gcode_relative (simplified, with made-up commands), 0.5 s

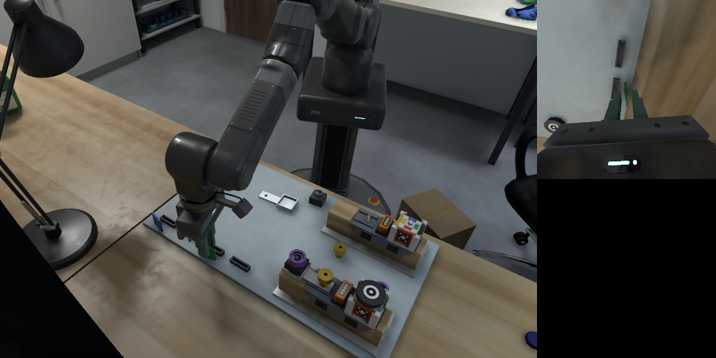R 722 -221 803, 0 0 -100, 99 -11 0, 18. Base. Camera 1187 1 1425, -74 -15 -66, -22 98 2

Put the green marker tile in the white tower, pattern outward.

G91 G1 X-0.2 Y-0.4 Z-0.5 A0.0 B0.0 C0.0 S15.2
